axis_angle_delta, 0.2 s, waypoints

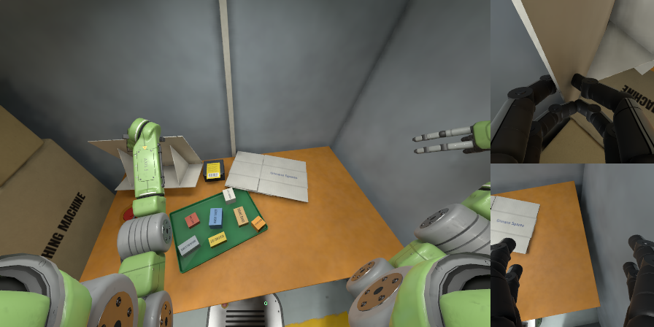R 482 -601 480, 57 0 -82, 0 -100 0, 126, tips 18 -74 147, 18 74 147, -18 74 147, -18 -74 147. L 658 479 347, 50 66 -56, -75 0 -66, 0, tips 18 5 146, 18 -9 147, -18 0 142, -18 9 147. Base. Head 0 48. Camera 113 -1 809, 67 0 -74, 0 -100 0

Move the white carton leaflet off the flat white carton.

right position: 0.0 0.0 0.0; thumb: 0.0 0.0 0.0; index: 0.0 0.0 0.0; middle: 0.0 0.0 0.0; ring: 0.0 0.0 0.0
left position: 1.3 4.0 -1.3; rotation: 0.02 -0.22 -0.98 2.0; thumb: 0.1 -1.2 -0.5; index: -0.1 2.6 -1.5; middle: 0.0 1.3 -0.7; ring: 0.0 -2.4 -1.3
base: 0.0 0.0 0.0
